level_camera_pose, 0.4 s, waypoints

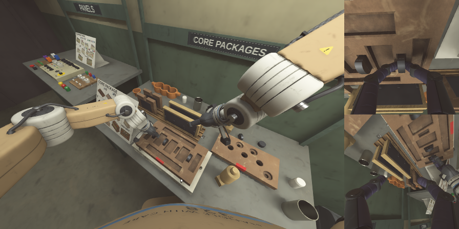R 113 364 296, -18 83 53, -94 0 -33, 64, tips 0 -41 146, 0 40 146. L -102 577 371, 20 94 27, -82 1 58, 7, tips 0 12 145, 0 -12 146. Base. Camera 688, 0 74 68, 100 0 0
R528591324482583553406500467064t500500500i500500500 L474644343520594527418501558007t500500500i500500500 B500500500

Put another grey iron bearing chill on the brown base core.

R548604330488586550403500476039t500515499i500484499 L475645343520594527418501558020t500508500i500493500
